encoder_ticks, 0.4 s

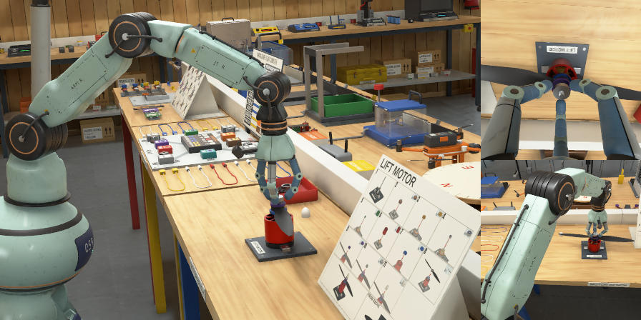R joints 14 39 73 2 62 -93, 576 -147 132, -1 0 -100, 21 98 0, 33, tips 0 -24 146, 21 12 146, -21 12 146. Torso joints 292. Base. Camera 602 -1868 662, -6 97 -25, 100 5 -6
2209,2491,2878,2069,2753,989,33,0,-24,146,21,12,146,-21,12,146,292,0,0,2048

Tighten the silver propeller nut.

2208,2492,2877,2066,2753,417,33,0,-24,146,21,12,146,-21,12,146,292,0,0,2048
